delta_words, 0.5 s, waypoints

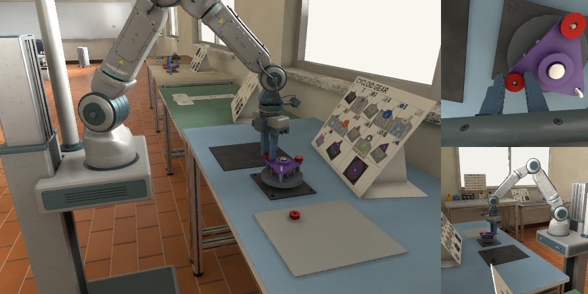R 140 356 872, 0 100 1, 54 1 -84, 24. Base. Camera 441, 0 36 93, 100 1 0

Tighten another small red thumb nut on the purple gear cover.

R right 1 up 1 near 1 cw 65 tipleft 1 close 24 B500500500
